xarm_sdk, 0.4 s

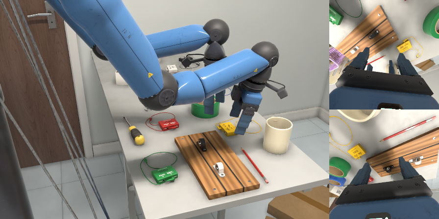R 545 -205 113, -13 19 -97, -51 -85 -9, 80. L 507 -137 153, 3 -4 -100, 86 51 0, 80. Base. Camera -79 -842 625, 44 76 -48, 86 -51 -1
right.set_servo_cartesian([545.0, -204.9, 113.4, -174.6, 12.2, -29.9])
right.set_gripper_position(727)
left.set_servo_cartesian([507.5, -137.0, 153.3, -180.0, 2.9, 120.4])
left.set_gripper_position(725)
base.move(0.0, 0.0, 0.0)

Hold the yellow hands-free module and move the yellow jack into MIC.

right.set_servo_cartesian([544.8, -203.5, 114.0, -174.7, 12.1, -29.9])
left.set_servo_cartesian([507.2, -135.6, 153.8, -179.9, 2.9, 120.4])
base.move(38.8, -47.5, 11.7)
